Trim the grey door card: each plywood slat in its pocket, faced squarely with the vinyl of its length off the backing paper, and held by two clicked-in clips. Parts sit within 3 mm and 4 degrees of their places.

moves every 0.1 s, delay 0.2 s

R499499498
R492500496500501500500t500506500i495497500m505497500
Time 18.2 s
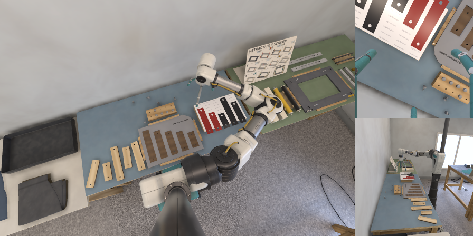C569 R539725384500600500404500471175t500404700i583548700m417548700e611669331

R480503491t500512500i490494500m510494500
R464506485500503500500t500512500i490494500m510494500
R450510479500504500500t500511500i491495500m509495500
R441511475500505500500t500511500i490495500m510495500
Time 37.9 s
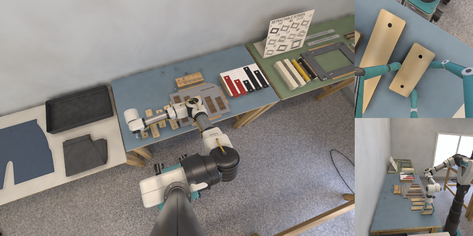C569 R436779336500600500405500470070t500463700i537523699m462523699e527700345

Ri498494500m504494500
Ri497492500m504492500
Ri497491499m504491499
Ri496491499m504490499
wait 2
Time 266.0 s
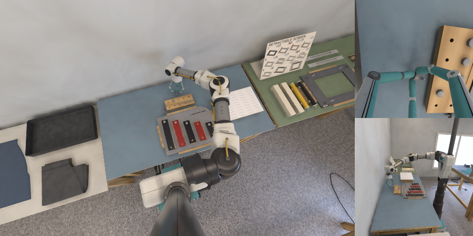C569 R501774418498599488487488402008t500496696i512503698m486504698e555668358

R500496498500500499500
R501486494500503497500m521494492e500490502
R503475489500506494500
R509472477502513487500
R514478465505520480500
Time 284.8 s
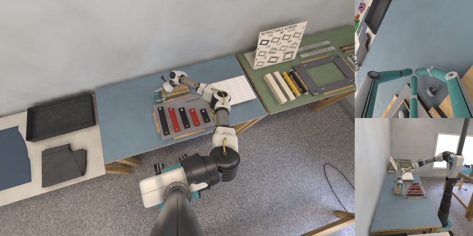C569 R455776402427564478561577519007t500490700i508505699m491505699e558692349

R500504499e494499502
R499501499e495499502
Re496501501
hold
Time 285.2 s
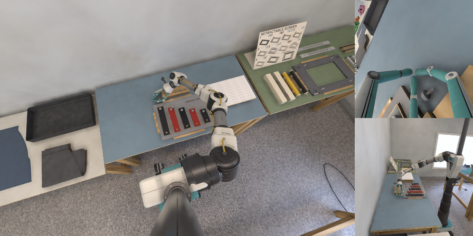C569 R455778403426564478561577518007t500490700i508505699m491505699e556693350

hold
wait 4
R499497498t500496500i504503500m497502500
Rt500490500i509505500m492505500
R500496498t500489500i510506500m491506500
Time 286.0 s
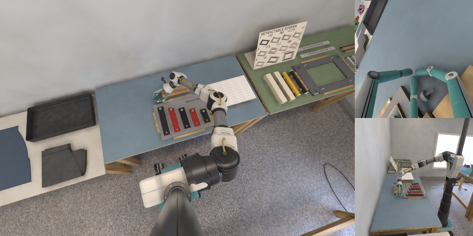C569 R454778402426564478561577519012t500487700i510506699m489506699e556692350

hold
R500497498
R500496498
R503493499
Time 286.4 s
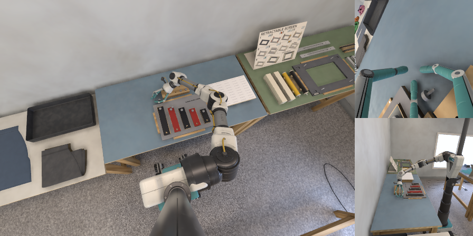C569 R455778402426564478561577519031t500478700i519511699m482511699e557692350

R506489500
R508486501
R508484501
R508484501
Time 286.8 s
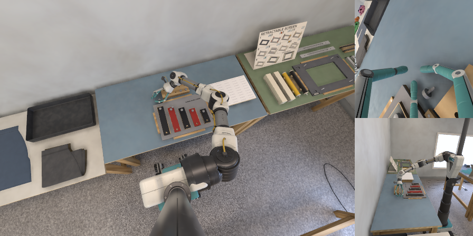C569 R456775403426564478561577519031t500478700i519511699m481511699e560691350

R508485501
R506489501
hold
hold
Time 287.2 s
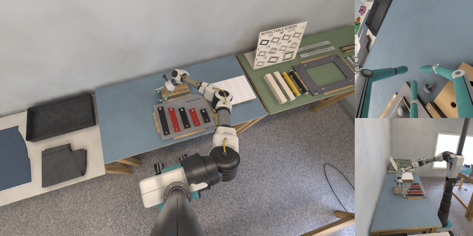C569 R459771404426564478561577519031t500478700i519511699m481511699e563689350

hold
R503495502501500495500
R507492505503500490500
R512490510505500484500
R515492514506500480500
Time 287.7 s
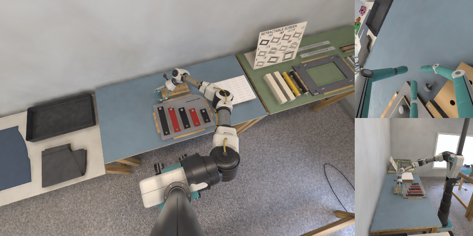C569 R460770404428566479563575519031t500478700i519511699m481511699e563687351

R518494517507500478500
R519495518507500477500
R520496519507500476500
R520496519507500476500e477475509
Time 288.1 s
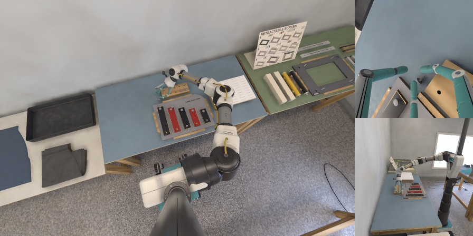C569 R466769409444581483578558523031t500478700i519511699m481511699e561678354

R520496519508500476500
R520496519508500476500
R520497518508500476500
R520498518507500476500
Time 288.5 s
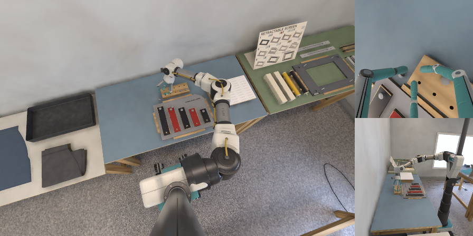C569 R475769417468594490590534527031t500478700i519511699m481511699e554670357

R517498516507500479500
R514497513506500482500
hold
R505498503
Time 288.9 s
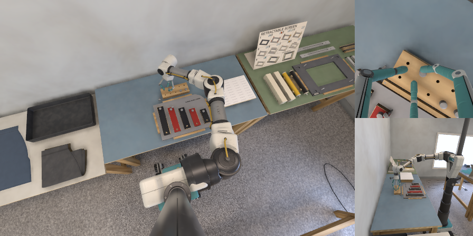C569 R483769423493600497596508529031t500478700i519511699m481511699e545667358

hold
hold
hold
hold
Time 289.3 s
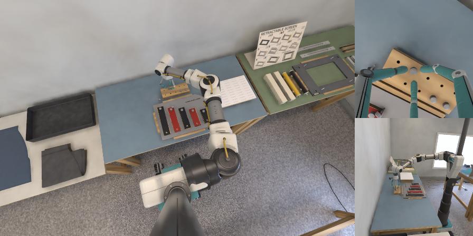C569 R485769425500600500596500528031t500478700i519511699m481511699e543667358

R499506496500500499500
R500513496
R500517496
R500515497
R499509498
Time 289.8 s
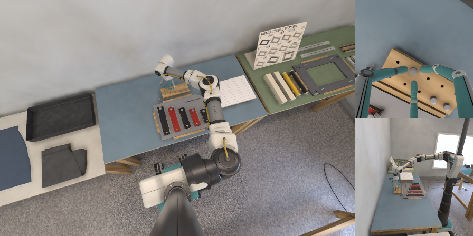C569 R486772425500600499596500528031t500478700i519511699m481511699e542669358

hold
hold
hold
Rt500505500i496497500m504497500
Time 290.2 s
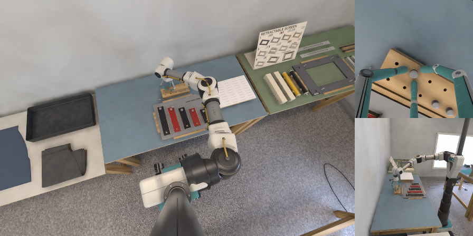C569 R485774425500600500596500529031t500479699i519511699m481511699e541670358

Rt500510500i492495500m509494500
Rt500511500i491494500m509494500
Rt500505498i494496498m507496498
Rt500514494i482489492m519489492
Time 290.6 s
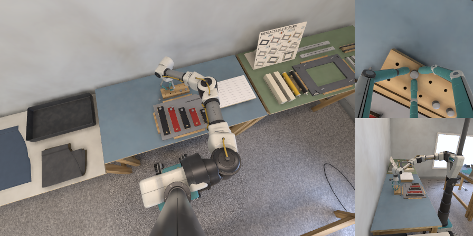C569 R485774425500600500596500529016t500486699i513508699m487507699e541670358

Rt500524490i470483485m530483485
R500498498t500525489i468483484m531483484
R500493497t500524490e502494500
R501485498e503490502
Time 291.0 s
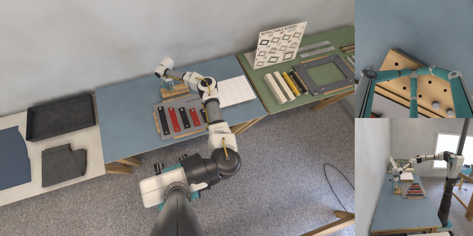C569 R485775425500600500596500529012t500488698i512507698m489506698e541671358

R500477498t500522491i469481484m531482484
R500474493500498500500
R499477483500495500500
R499482467500490500500
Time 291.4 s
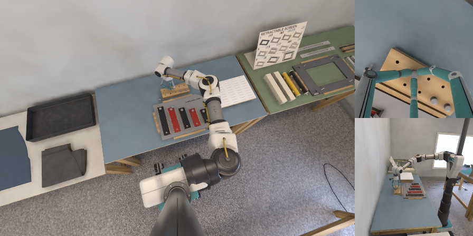C569 R486770424501600500596500529012t500489697i511507698m489506698e543666359

R498489450500487500500e536486500
R499495437500485500500e540488498
R498497431500484500500e536490497
R498499428499484500500e532494496
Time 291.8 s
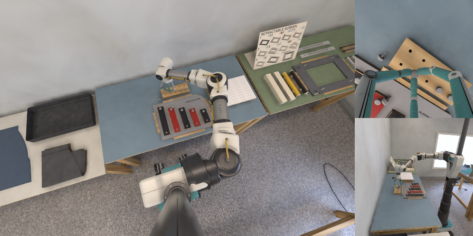C569 R485765411501600501591499541012t500489697i511507698m489506698e555661359

R498499428499484500500e527494496
R498499428499484500500
R498498429499484500500
R498499429499484500500
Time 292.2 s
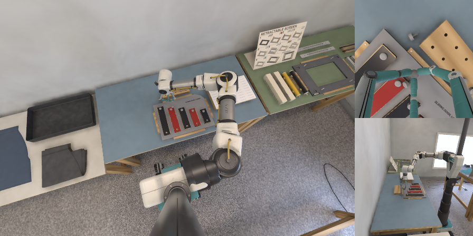C569 R484765388500600501582499557012t500489697i511507698m489506698e564659358

R497499429499484500500e510500498
R498500429499484500500t500521492i468481484m532483484
R498499429499483500500
R498499429499483500500
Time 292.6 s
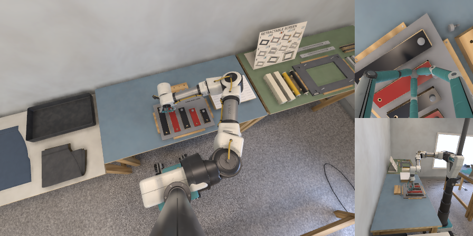C569 R483765365500600501570499571011t500489697i511507698m490506698e568659357

R498499428499484500500t500518493i476486488m524486488e495506500
R498500436500485500500t500492504i506504504m494504504e492505501
R498500457500490500500t500494503i503502502m498502502e493503501
R499501478t500506499i489494496m511494496e497503500
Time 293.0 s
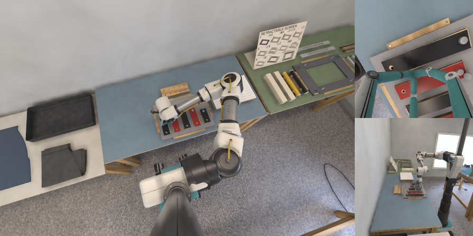C569 R483765342500600501555500583000t500494696i504502696m496502696e567661357

R499500492499498500500t500499502i502502502m497502502e501502499
Rt500504499i494497498m506497498
Rt500497501i504503502m496503502
Rt500498501
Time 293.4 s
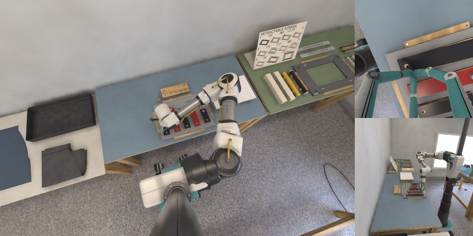C569 R483766337500600500551500586000t500492698i505503698m495502698e566662357

R499496499t500494502i507504502m493504502
R499485499t500490501i509506501m490506501
R499476499t500489500i510506500m490506500
R500479498i507504500
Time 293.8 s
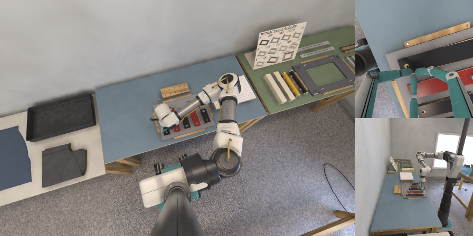C569 R483765337500600500551500586015t500486700i512507699m488507700e566662357

R500487498
hold
hold
hold
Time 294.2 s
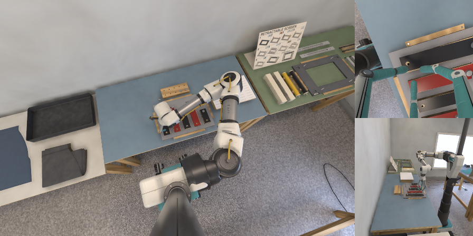C569 R483760337500600500551500586030t500478700i519511699m481511699e567659357

hold
hold
hold
R499500500
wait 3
R500499501
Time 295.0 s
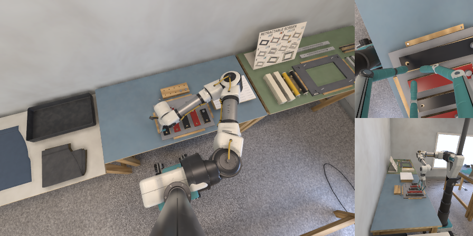C569 R483760337500600500551500586030t500478700i519511699m481511699e567659357

R503500512
R508502527
R514505544e521493495
R519506557500499500500e523492494
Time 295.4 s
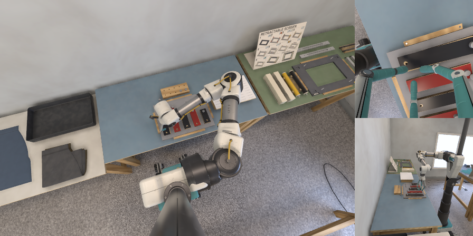C569 R484760341500600500551500586030t500478700i519511699m481511699e569658357

R521507565e522492494
R522507568e517494495
R522507568501499500500
R522507568
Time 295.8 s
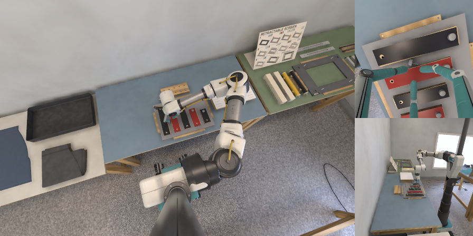C569 R490763361500600499550501586030t500478700i519511699m481511699e575656355

R522507568501499500500
R522507568501499500500
R521507569e494502502
R521507569501499500500
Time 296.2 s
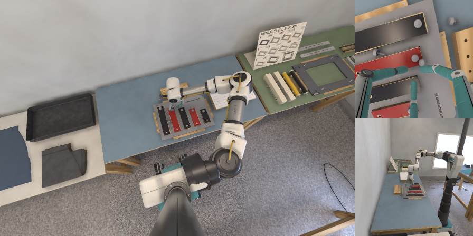C569 R498765384500600500549500587030t500478700i519511699m481511699e577656354

R521507568
R521506567501499500500
R519506559
R516504548501499500500
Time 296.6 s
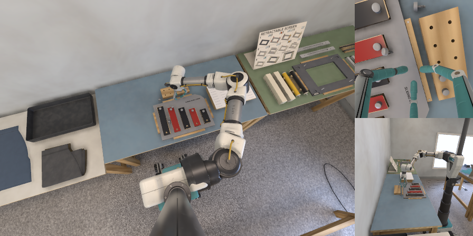C569 R505768407500600499549501587030t500478700i519511699m481511699e572658356

R510502529
R505500514
hold
hold
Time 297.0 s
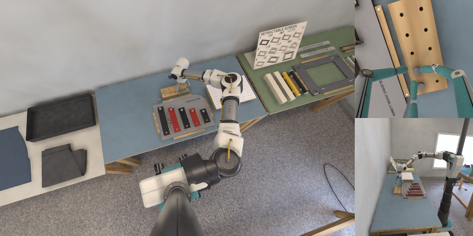C569 R510770419499600499548501588030t500478700i519511699m481511699e568661356

hold
hold
R499505499
R498512500
R498516500500500499500e490509500
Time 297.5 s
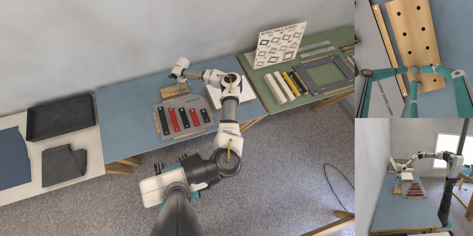C569 R510770420500600500548500588030t500478700i519511699m481511699e567661357

R499515500e491508500
R499509499
hold
hold
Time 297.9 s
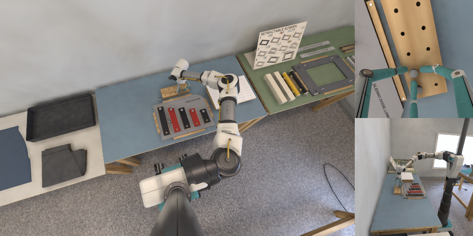C569 R509775420500600500548500588030t500478699i518511699m481511699e565664357

hold
Rt500505500i496498500m504498500
Rt500511500i491495500m509495500
Rm509494500
Rt500509497i488493496m511493496
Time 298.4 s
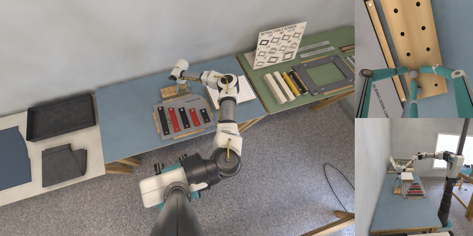C569 R509775421500600500548500588027t500480699i517510699m483510699e564664358

Rt500518492i477486489m523487489
Rt500525489i468481483m533481483
Rm531483485
hold
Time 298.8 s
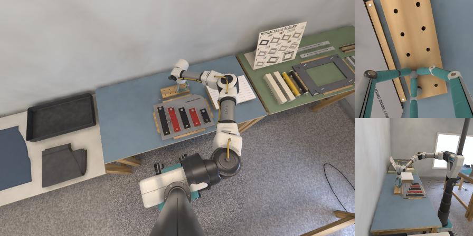C569 R509775421500600500548500588013t500487698i511507698m489506698e565664357

Rm530482485
R501501498500500500500
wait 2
R500498498
R500494498
R500491498
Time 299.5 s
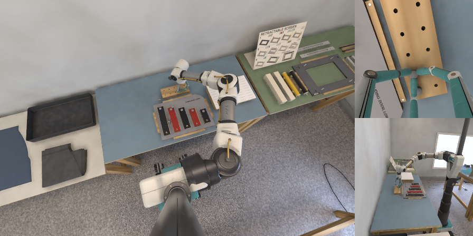C569 R509775421500600500548500588012t500488698i511507698m489506698e565664357

R500488498
hold
hold
hold
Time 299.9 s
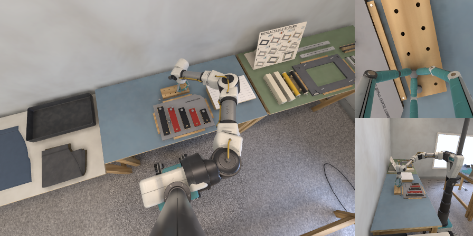C569 R510773420500600500548500588012t500488698i510507698m489506698e566662357

R499498499
hold
hold
hold
R499494498
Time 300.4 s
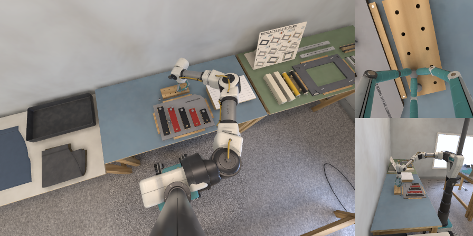C569 R509772420500600500548500588012t500488698i510507698m489506698e566662357

R499489498
R500485498
R500485498
R500489499
hold
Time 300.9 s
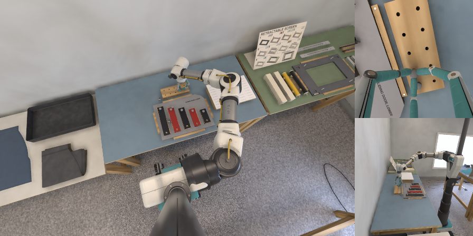C569 R509769420500600500548500588012t500488698i510507698m489506698e567660357

hold
hold
R497492491
R495487482
R491487468e515489497
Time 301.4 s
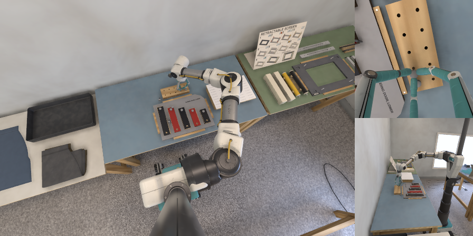C569 R509768420500600500548500588012t500488698i510507698m489506698e568660357

R487492456e515490497
R485496449e516492496
R483498446e514495496
R483498445i470481484m530481484
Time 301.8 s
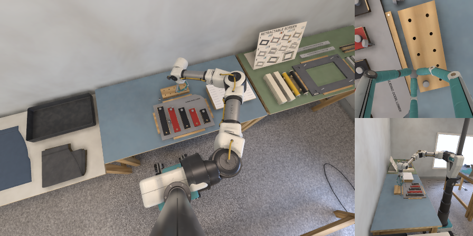C569 R506764410500600501548499588012t500488698i510507698m489506698e573656355

R483498445
R484499445
R484499445
R484499445e503500499
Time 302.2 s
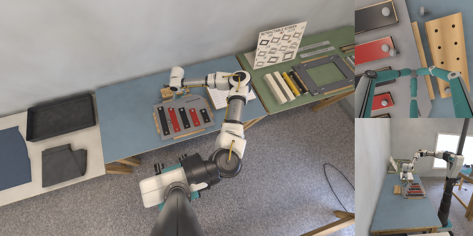C569 R501764393500600501548499588012t500488698i510507698m489506698e577655354

R483499445
R483499445
R483499445
R483499445
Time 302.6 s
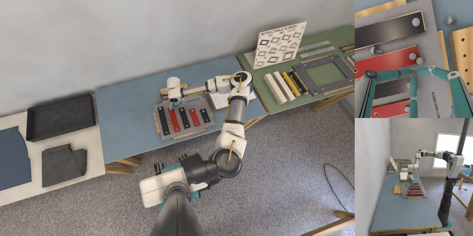C569 R495764375500600501548499588012t500488698i510507698m489506698e577655354

R483499445e490503503
R483499445
R483499445
R484499445
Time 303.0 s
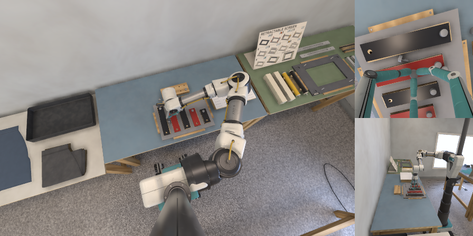C569 R490764357500600501548499588012t500488698i510507698m489506698e573657356

R484500447
R486504454
R489508464
R493507477i471480484
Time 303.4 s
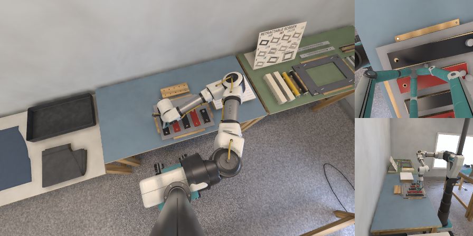C569 R484765338500600501548499588012t500488698i510507698m489506698e567661357

hold
hold
hold
hold
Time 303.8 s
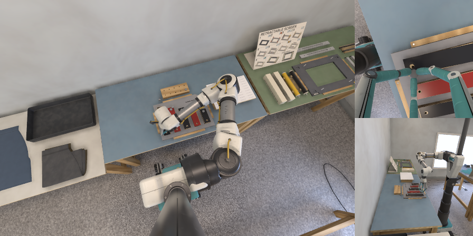C569 R482767333500600500548500588012t500488698i511506698m489506698e565664357

R499508499e499501500
R499515499
R499517499
R499514499
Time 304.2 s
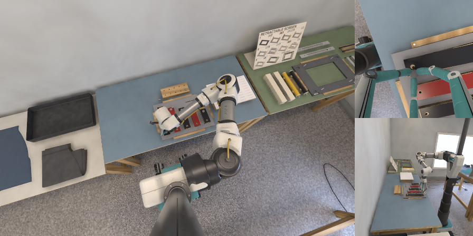C569 R482769333500600500548500588012t500488698i511506698m489506698e564665358

R499511499
R500508499
R500505499
hold
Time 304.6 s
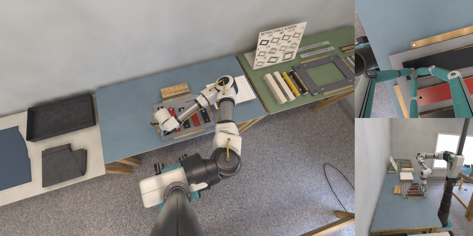C569 R482773333500600500548500588012t500487698i511506698m489506698e563667357

hold
R499500498
hold
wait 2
Rt500518493i477485489m523485489
